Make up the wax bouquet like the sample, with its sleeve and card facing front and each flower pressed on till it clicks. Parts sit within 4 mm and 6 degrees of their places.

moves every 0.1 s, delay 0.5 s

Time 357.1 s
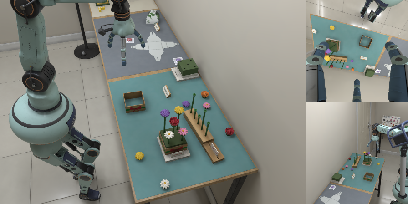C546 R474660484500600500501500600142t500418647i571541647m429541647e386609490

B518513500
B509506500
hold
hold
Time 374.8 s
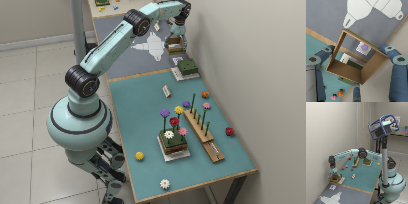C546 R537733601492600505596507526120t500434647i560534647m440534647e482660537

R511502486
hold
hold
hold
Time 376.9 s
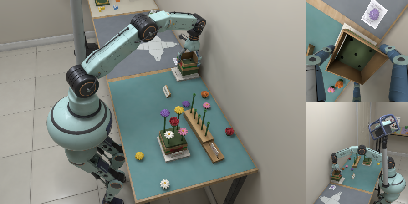C546 R555742575494600503596505527120t500434647i560534647m440534647e490659525

R499514500
R500517500
R500518500
R500517500
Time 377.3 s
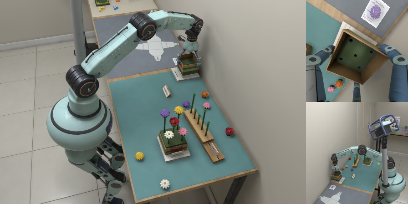C546 R555744576498600501596502527120t500434647i560534647m440534647e489658526

R500515499
R500514499
R499511500
R499508500
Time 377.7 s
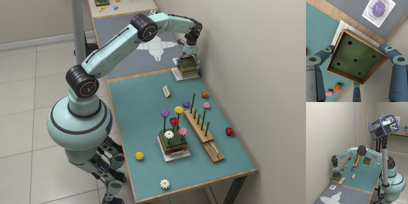C546 R554751576498600500596501527120t500434647i560534647m440534647e490660526

R500505500
hold
hold
hold
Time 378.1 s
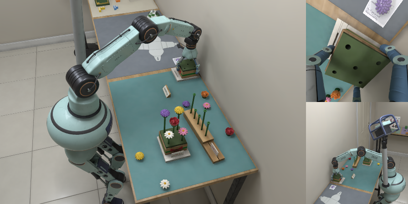C546 R554758575499600500596501527120t500434647i560534647m440533647e491663527

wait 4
Rt500504500i493496501m507497501
Rt500507500i489494501m511495501
hold
R499500500
R498500500i489495502
R496500499
R492500498m510495502
R489500497m511495502
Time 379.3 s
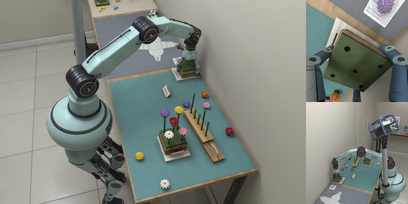C546 R554759575499600500596501527116t500436647i559533647m442532647e491664527

R487499496m510495501
R486499496m510495501
R487500497
R492500498
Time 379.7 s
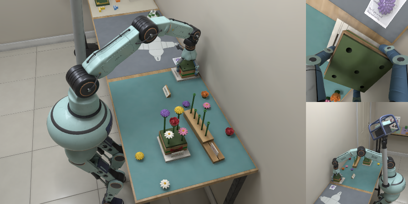C546 R553759575499600500596501527114t500439647i559533647m442532647e491663527

R497500499
hold
R500500500500500500500
hold
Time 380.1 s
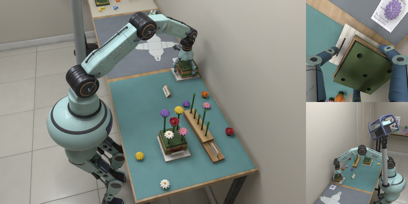C546 R548759574499600500596501527112t500441647i559533647m441532647e489658526

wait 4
R496500499
R494500498
R495500498
hold
hold
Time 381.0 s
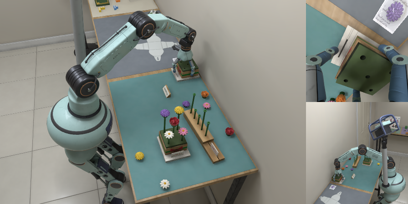C546 R547759574499600500596501527112t500441647i558532647m441531647e488656526

hold
hold
hold
Rt500499500i491496501m509497501
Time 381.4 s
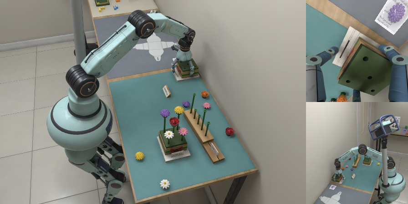C546 R546759573499600500596501527112t500441647i558533647m441532647e487655526

R498499500t500491501i498500502m502501502
Rt500483500i507505500m493506501
R499499500i510507499m490507499
Rt500487498i510507498m490506498
Ri506504499m495503499
Rt500496499
hold
Ri499499500
hold
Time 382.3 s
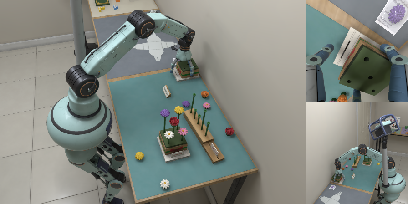C546 R545759573499600500596501527131t500427648i564536648m436537648e487655526

hold
R500487500t500513500i491495500m510494500
R500473499i490494500
R500464495t500511500i490495500m509495500
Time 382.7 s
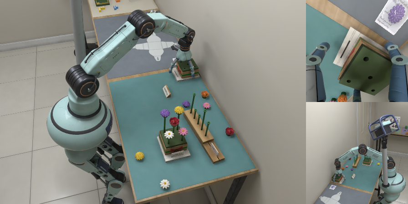C546 R546759573499600500596501527142t500420646i570541647m431540647e487655526

R501462489t500506500i491495500m509495500
R503468473500499500500t500505500i491495500m497502500
R505477458t500504500i491494500
R506486449t500505500i491495500
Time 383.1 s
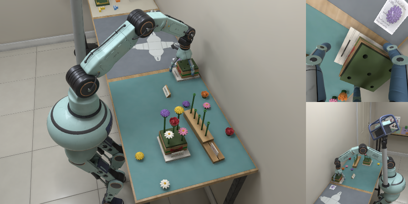C546 R546755573499600500596501527132t500427647i564537647m436537647e487654525

R507492445t500507500i497498500
R507497445499499500500t500508500i496498500
R507499444t500502500i499500500
R506500444499499500500t500498500i494497499m506497501
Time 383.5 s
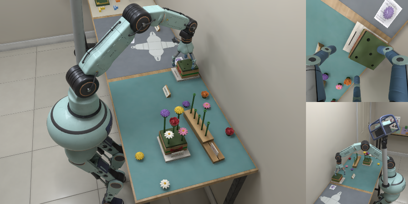C546 R546740565499600501596500528112t500437647i553531647m442533647e483645519

R506500444t500498500i499499500m503499500
R506500444499499500500t500501500m509495500
R506499444499498500500m508495499
R506498445t500502500m508495499
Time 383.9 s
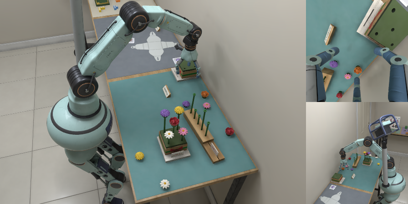C546 R549737541500600501596500529105t500444647i547527647m438536647e481636507

R507499445t500502500m509495500
R508500443500499500500t500502500m504498500
R509502444t500497500m504498500
R511503445499499500500t500501500i496498500m503498500
